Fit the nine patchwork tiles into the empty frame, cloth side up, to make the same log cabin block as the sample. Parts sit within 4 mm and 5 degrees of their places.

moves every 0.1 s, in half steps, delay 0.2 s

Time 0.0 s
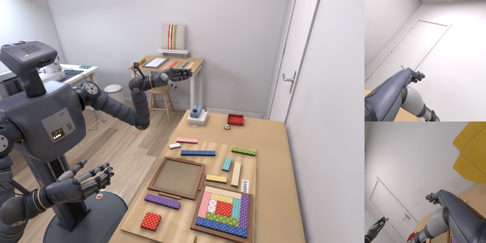C532 R429611367550495586583474450096t515488623i521606624m504606625r487607622l472604602e336682356 L496585475583503444446530422096t515512623i521394624m504394625r487393622l472396602e434666514

hold
R500496500 L500496500
R500488500e500488500 L500488500e500488500
R500476500e499474502 L500476500e499476502
R499464502e499464502 L499464502e499464502
R497454500e502458497 L499454502e504456498
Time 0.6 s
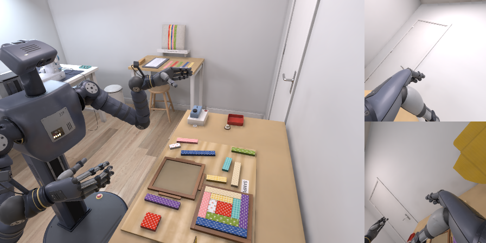C532 R430608367550495586583474450096t515488623i521606624m504606625r487607622l472604602e336679355 L496582475583503444446530422096t515512623i521394624m504394625r487393622l472396602e435663514

R500448500e505454494 L500448500e509450494
R501452498e504456495 L501454498e505454496
R500458500e500460500 L498460499e500460500
R499460502e499460502 L499460502e500460500
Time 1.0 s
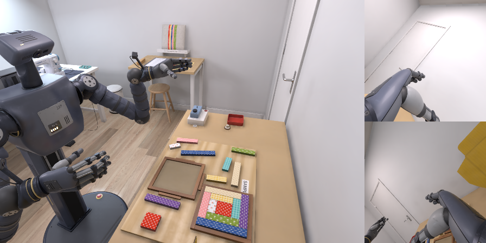C532 R429598367550495586583474450096t515488623i521606624m504606625r487607622l472604602e337670354 L496572475583504444446530422096t515512623i521394624m504394625r487393622l472396602e436653513

R499460502e500460500 L499458502e500460500
R500462500e499460502 L500460500e500462500
R500460500e499460502 L501460498e500460500
R500460500e500458500 L500460500e500460500
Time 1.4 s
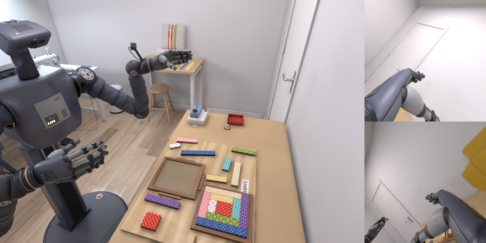C532 R429589368550495586583474450096t515488623i521606624m504606625r487607622l472604602e337661355 L496563475583503444446530422096t515512623i521394624m504394625r487393622l472396602e436644513

R500460500e500460500 L499460502e500460500
R500460500e500460500 L499460502e500460500
R500460500e499460502 L500462500e499462502
R500460500e500460500 L500460500e500460500
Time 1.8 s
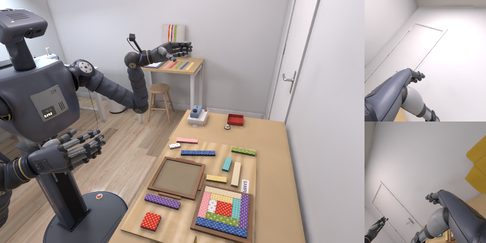C532 R429580368550495586583474450096t515488623i521606624m504606625r487607622l472604602e337652354 L496554475583504444446530422096t515512623i521394624m504394625r487393622l472396602e436635513

R498462499e499462502 L498462499e500462500
R498462499e499462502 L498462499e500462500
R500466500e498462503 L500466500e496464502
R500474500e494466508 L500474500e489470505
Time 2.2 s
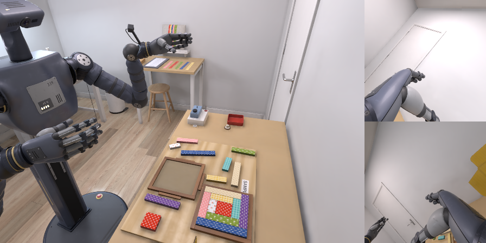C532 R429571367550495586583474450096t515488623i521606624m504606625r487607622l472604602e337644355 L496546475583504444446530422096t515512623i521394624m504394625r487393622l472396602e436627513

R499486502e495480506 L500486500e492484504
hold
hold
hold
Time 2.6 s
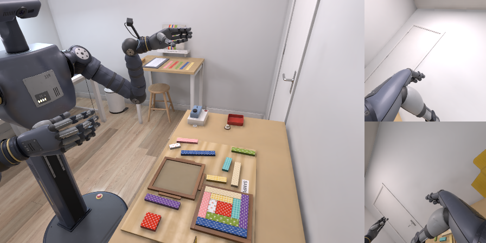C532 R429568368550495586583474450096t515488623i521606624m504606625r487607622l472604602e336639356 L496542475583503444446530422096t515512623i521394624m504394625r487393622l472396602e434623514

hold
R500498500
L499498502 B504500497
B515500490
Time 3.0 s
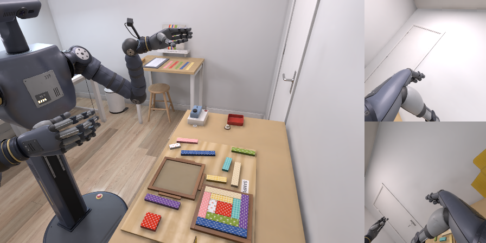C532 R429568367550495586583474450096t515488623i521606624m504606625r487607622l472604602e336639356 L496542475583503444446530422096t515512623i521394624m504394625r487393622l472396602e434623514

B530499479
L511504491 B544499469
R511506488 B553498464
B556498462
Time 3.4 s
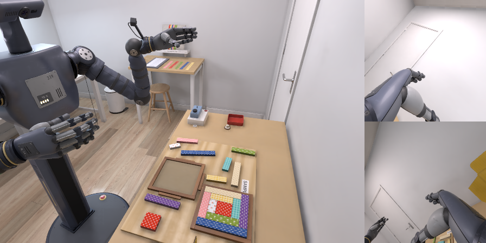C532 R434567358555495583580473446096t515488623i521606624m504606625r487607622l472604602e341639351 L506542462579503439442530425096t515512623i521394624m504394625r487393622l472396602e448623503

B553498464
B544499470
B531499478
B515500489
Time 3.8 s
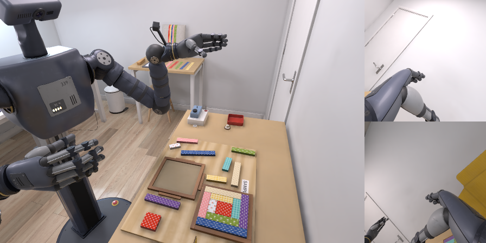C532 R444568336564495577574474437096t515488623i521606624m504606625r487607622l472604602e350639340 L528543431573504431434530432096t515512623i521394624m504394625r487393622l472396602e472623480

R494496508
hold
L494496508
hold
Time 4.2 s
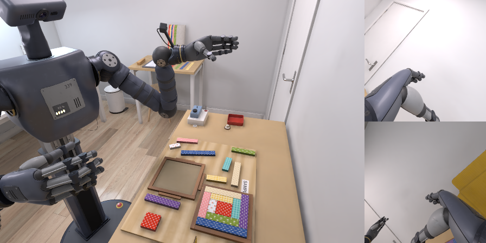C532 R444568333565495576572474436096t515488623i521606624m504606625r487607622l472604602e351639338 L529542426571503430432530433096t515512623i521394624m504394625r487393622l472396602e476623476

hold
hold
hold
hold
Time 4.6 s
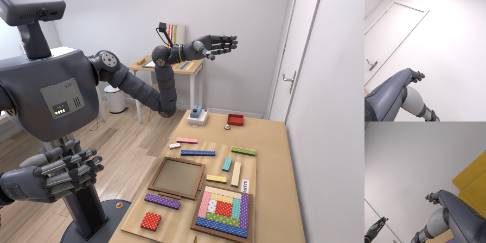C532 R445568332565495576572474436096t515488623i521606624m504606625r487607622l472604602e351639338 L530542426571504430432530433096t515512623i521394624m504394625r487393622l472396602e476623476

hold
hold
Lm500503500
Li498500500m500520498r500513502l500503502
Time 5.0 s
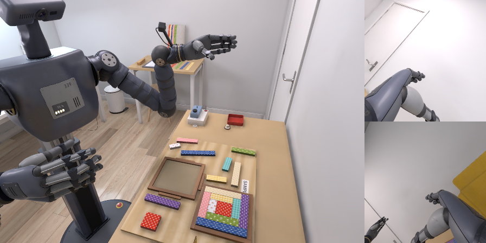C532 R445568333565495576572474436096t515488623i521606624m504606625r487607622l472604602e351639338 L530542426571503430432530433096t515512623i521394624m504394625r487393622l472396602e476623476

Li496500500m500547483r501546492l502524507
Li495500500m502556459r502561468l506556494
Lm502539454r502550450l507561465
Li498500500m502515467r501520456l504538454
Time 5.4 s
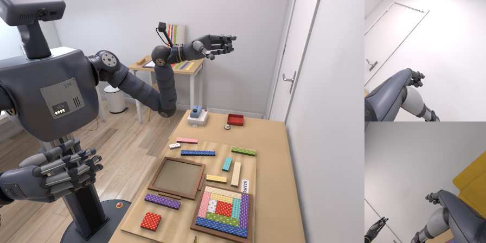C532 R444568333565495576572474436096t515488623i521606624m504606625r487607622l472604602e351639338 L529542426571503430432530433079t515512623i517394624m504441608r488439613l474424609e476623476

Lr501504475l501510464
Ll500500488
Lt500499500i500502500r501500496l501499495
L499504502503500500500t500490501i500510501
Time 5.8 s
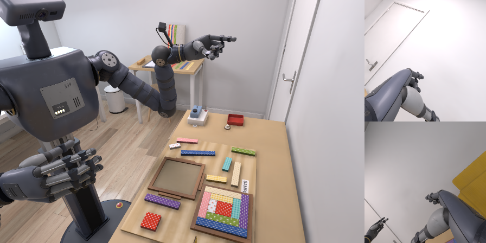C532 R444568333565495576572474436096t515488623i521606624m504606625r487607622l472604602e351639338 L530542426571503430432530433072t515512623i516395624m506456575r490460568l478462562e476623476

L499508502509502501500t500487501i500512501r500500499
L498516506515504503500t500485501i500515501
L497524510522504504500t500487500i500514500
L495532511529506504500t500487500i500513500
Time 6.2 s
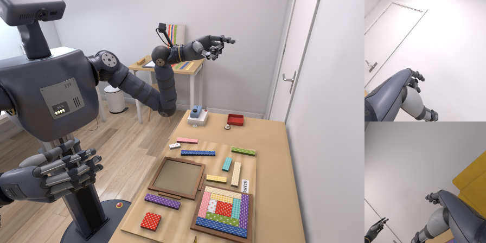C532 R445568333565495576572474436096t515488623i521606624m504606625r487607622l472604602e351639338 L529544427570509429431534436053t515499624i516408625m506456575r490460566l479461560e476622479

L496536512534508505500t500487500i500511500
L496540512535508506500t500493500i500506500m500500499l500500499
L495540514537510507500t500501500i499500500
L495540514535512506500t500498500i500501500e491480567
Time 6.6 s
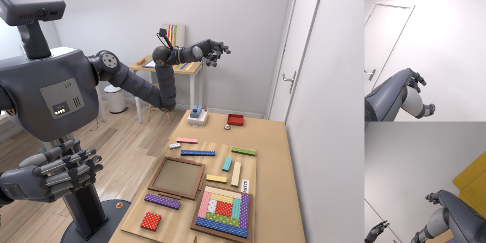C532 R444568333565495576572474436096t515488623i521606624m504606625r487607622l472604602e351639338 L528553429566528430427545449031t515485624i516423625m506456575r490460566l479461560e475621491

L496542512535512506500t501490499i501512499m500501499r500500499l500500499e488480568
L496544512535512506500t499500500i500501500m500501500
L493544513534512505500t499500500i500499500m500500501r500500501l500500501
L493544513535514503500t499503500i499495500r500500501
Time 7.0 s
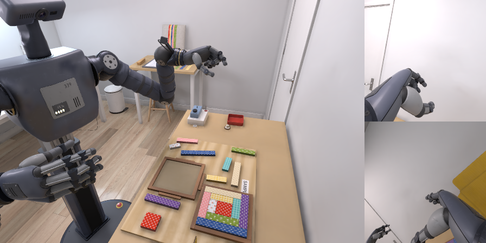C532 R444568333565495576572474436096t515488623i521606624m504606625r487607622l472604602e351639338 L527563432558549435421553469022t516480624i516429625m506457573r490460565l478461559e473617505

L496546512535516503500
L496548512534516505500
L496548512532516503500
L495548514532518503500
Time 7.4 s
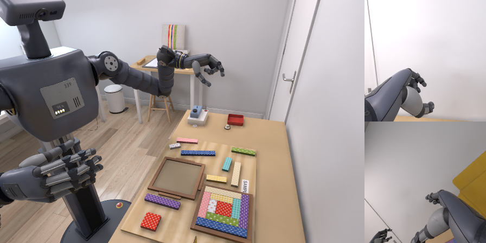C532 R444568333565495576572474436096t515488623i521606624m504606625r487607622l472604602e351639338 L526574435550566444418556493028t515483624i515424625m506456575r490460566l478461560e468614516

L493550513532520503500
L493552513532520501500
L495554514532520501500
L495554514530522502500
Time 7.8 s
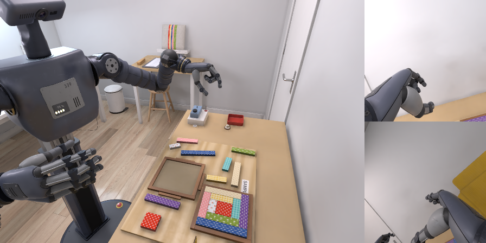C532 R444568333565495576572474436096t515488623i521606624m504606625r487607622l472604602e351639338 L524585438542579455418554518028t515483624i515424625m506456575r490460566l478461560e463610525

L495554514529522501500
L495558514529524501500
L494560515529524501500
L492560514527526500500
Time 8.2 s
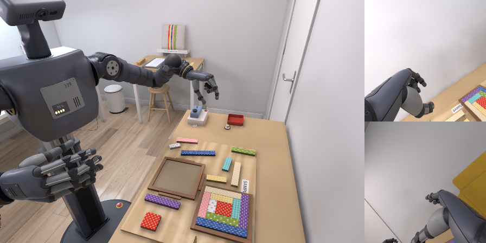C532 R444568333565495576572474436096t515488623i521606624m504606625r487607622l472604602e351639338 L523598442535588468423546543028t515483624i515424625m506456575r490460566l478461560e458607532

L491564516526528499500
L493566517524528500500
L493568517524528500500
L492570519524528498500
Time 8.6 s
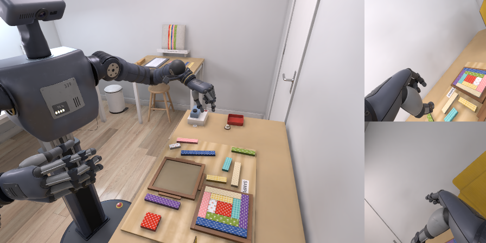C532 R444568333565495576572474436096t515488623i521606624m504606625r487607622l472604602e351639338 L521612446529593479434536566028t515483624i515424625m506456575r490460566l478461560e453605536

L490574520522530496500
L490576520520532497500
L490580520520532497500
L489584522518532496500
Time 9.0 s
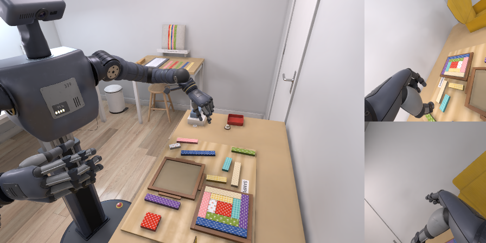C532 R444568333565495576572474436096t515488623i521606624m504606625r487607622l472604602e351639338 L519628450528595488452524584028t515483624i515424625m506456575r490460566l478461560e449603540

L488588523516532495500
L488592526516532492500
L487594528516534492500
L486596527514534491500
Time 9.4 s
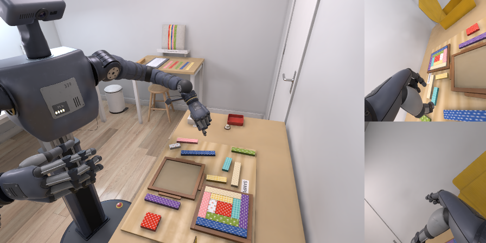C532 R445568333565495576572474436096t515488623i521606624m504606625r487607622l472604602e351639338 L517647455530595494474514596028t515483624i515424625m506456575r490460566l478461560e446602542

L487596528513532489500
L488588523510526490500
L490574520507522490500
L492552514506516492500
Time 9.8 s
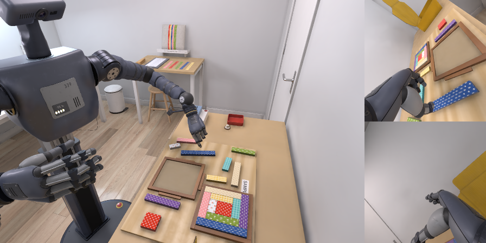C532 R445568333565495576572474436096t515488623i521606624m504606625r487607622l472604602e351639338 L514668461535594495498506600028t515483624i515424625m506456575r490460566l478461560e445604541

L494532508504510495500
L496516505
hold
hold
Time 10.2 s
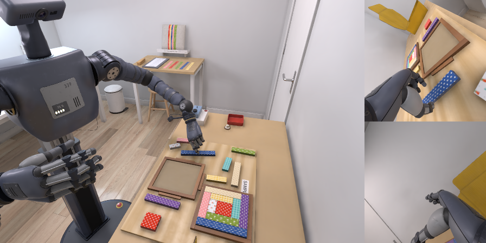C532 R445568333565495576572474436096t515488623i521606624m504606625r487607622l472604602e351639338 L513676463538592494506504600028t515483624i515424625m506456575r490460566l478461560e443608540

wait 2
L501514498501500498500t500495500i500504500
L501528498
L501528498i500504500
L500520500t500496500i500504500
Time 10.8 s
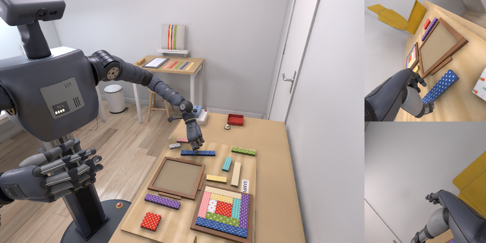C532 R444568333565495576572474436096t515488623i521606624m504606625r487607622l472604602e351639338 L513678463538592495506503600025t515481624i515426625m506456575r490460566l478461560e443609539

hold
L500502500t500497500i500504500
Lt500497500i500504500
Lt500496500i500504500
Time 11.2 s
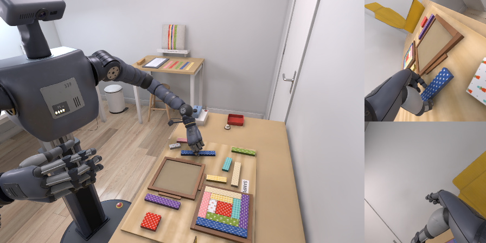C532 R445568333565495576572474436096t515488623i521606624m504606625r487607622l472604602e351639338 L513682463539592495506503600018t515476624i515430625m506456575r490460566l478461560e443611538

L500494500i500504500
L498484499t500499500i500502500
L496468495500502500500t501495499i501506499m500500498r500500498l501500498
L490458490500506500500t501492498i501508498m500500497r500500497
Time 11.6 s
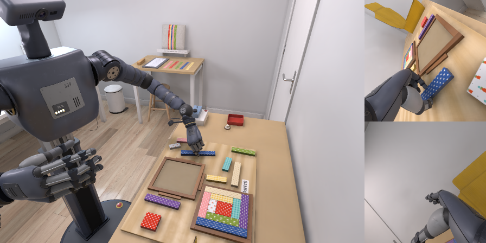C532 R445568333565495576572474436096t515488623i521606624m504606625r487607622l472604602e351639338 L513681463539592495506503600015t515474624i515432626m506456575r490460566l478461560e443610539

L476460475501510498500m500500497l501499497
L462468457501514498500t500491498i500509498m500500497r500500497l501500497
L447486440501518498500m500500497r500500497l501500497
L439502431500520497500m500500497r500500497l500500498
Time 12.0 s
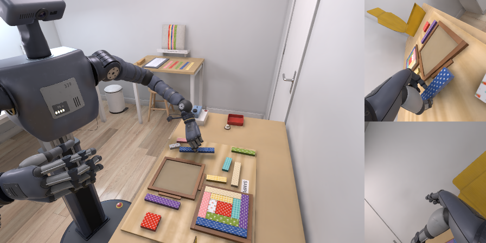C532 R445568333565495576572474436096t515488623i521606624m504606625r487607622l472604602e351639338 L510673459539592493512503599014t515474624i516433625m506456572r490460564l479461557e444606541

L441510435500518497500m500500497r500500497l500500498
L451510445501516498500
L466510461501512498500m500500497r500499497l500499498
L479508478498508499500
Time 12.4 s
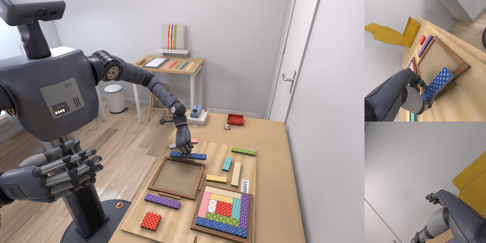C532 R445568333565495576572474436096t515488623i521606624m504606625r487607622l472604602e351639338 L497673446539591488525502597014t515474624i515434625m506456568r490460560l479461554e445611537

L490504490498504499500i502508498m500500497l500499498
L497500498500502500500m500500497r499499498
hold
L500500500
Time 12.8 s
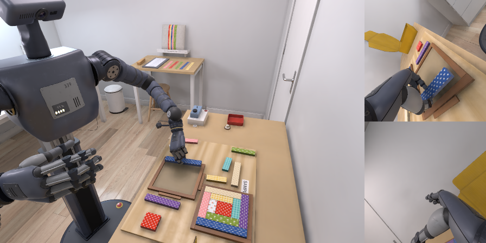C532 R445568333565495576572474436096t515488623i521606624m504606625r487607622l472604602e351639338 L493675441540591486530501595014t515474624i515434625m506456565r490459558l479460552e445613536

Lm500499499r500498499l500499499
hold
hold
L499512502500498500500
L500522503499496502500
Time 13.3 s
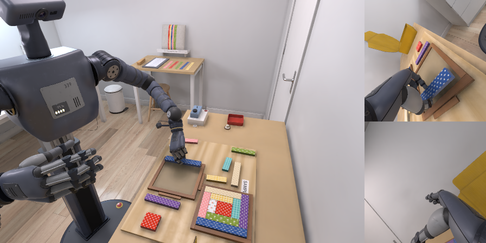C532 R445568333565495576572474436096t515488623i521606624m504606625r487607622l472604602e351639338 L493675441540591486530501595014t515474624i516434625m506455562r490457556l478459551e445613536

L500522503
L500514500
L496508499t501495499i500504499
L492506501t501497500i500502500m500500501
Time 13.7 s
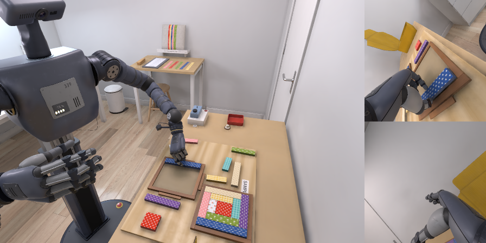C532 R444568333565495576572474436096t515488623i521606624m504606625r487607622l472604602e351639338 L493678441539591486529502596005t515468623i517440624m506455562r490457556l478458551e444614535

L493508500509500501500i500503499
L498510499518500503500
L503510502515500503500t502496499
L504510508
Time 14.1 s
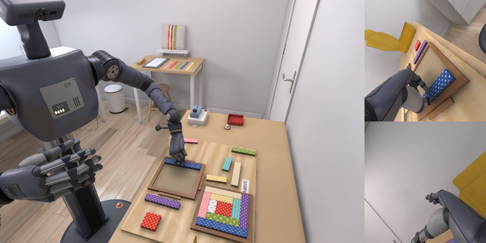C532 R444568333565495576572474436096t515488623i521606624m504606625r487607622l472604602e351639338 L492678441539591490529498596005t514468624i516441624m507455563r490457556l478458551e445615534

hold
hold
L500510507
hold
